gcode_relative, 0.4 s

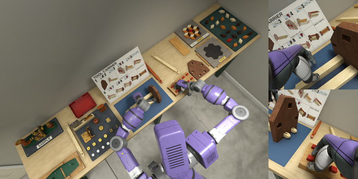R 466 -411 50, -1 23 -97, 100 3 0, 15, tips 15 26 125, 15 68 125, 6 44 74, -10 40 66. L 577 -127 81, -4 -9 -100, -99 11 3, 30, tips 15 -24 124, 24 -69 125, 6 -70 125, -10 -40 67. Base. Camera 224 85 1349, 33 -16 -93, -60 -80 -8

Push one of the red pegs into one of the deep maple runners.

T1 G91 G1 X0.0 Y0.5 Z-0.6 A0.0 B0.0 C0.0 S8.3
T1 M100 (thumb) -0.1 6.7 -0.1
T1 M100 (index) 0.2 -3.9 0.0
